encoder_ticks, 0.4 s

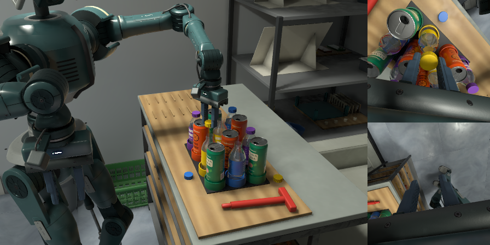R joints 136 86 -124 111 -82 100 -97, 361 -428 332, 0 0 -100, -85 -53 0, 36. L joints 98 34 -108 95 -84 76 120, 484 148 216, 0 0 -100, -88 48 0, 30. Torso joints 466. Base. Camera 744 -871 763, -29 84 -46, 95 32 -2
3601,3023,641,3314,1111,3191,950,36,3164,2439,824,3128,1087,2917,3418,30,466,0,0,2048

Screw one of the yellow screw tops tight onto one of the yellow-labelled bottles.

3601,3023,641,3314,1111,3191,950,36,3137,2433,814,3117,1066,2893,3418,25,466,0,0,2048
